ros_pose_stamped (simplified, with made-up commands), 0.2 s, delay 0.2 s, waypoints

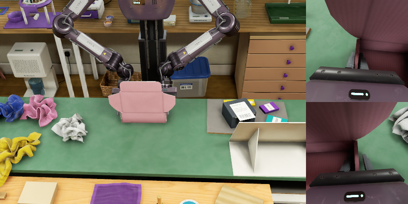R 482 -105 26, 65 -4 -76, 1 -100 7, 35. L 477 105 33, 68 1 -74, 3 -100 1, 13. Base. Camera 1765 203 1203, -76 -9 -65, -8 100 -5
right_pose: {position: {x: 0.4821, y: -0.1048, z: 0.0261}, orientation: {x: 0.937, y: 0.019, z: 0.348, w: 0.031}}
right_gripper: {position: 0.0350}
left_pose: {position: {x: 0.4772, y: 0.1053, z: 0.0330}, orientation: {x: -0.932, y: -0.013, z: -0.363, w: 0.001}}
left_gripper: {position: 0.0133}
base: {forward: 0.0000, left: 0.0000, turn_left: 0.000}

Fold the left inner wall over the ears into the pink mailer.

right_pose: {position: {x: 0.4830, y: -0.1063, z: 0.0172}, orientation: {x: 0.932, y: 0.020, z: 0.359, w: 0.033}}
left_pose: {position: {x: 0.4786, y: 0.1075, z: 0.0165}, orientation: {x: -0.934, y: -0.010, z: -0.357, w: 0.005}}
left_gripper: {position: 0.0115}
base: {forward: 0.0000, left: -0.0001, turn_left: -0.001}
